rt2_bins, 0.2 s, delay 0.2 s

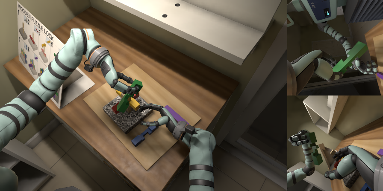R 486 95 892, -71 69 14, 69 72 -11, 45, tips 13 10 105, 18 68 105, 3 68 106. L 501 139 1003, 48 -64 -60, 63 73 -27, 19, tips 13 -22 104, 18 -53 105, 3 -54 105. Base. Camera 270 -148 1507, 38 40 -84, 66 -75 -6

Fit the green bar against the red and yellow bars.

0 131 127 121 110 91 144 112 128 128 128 128 128 128 128 128 128 142 148 114 154 156 146 244 128 128 128 128 128 128 128 128 128 128 128 128
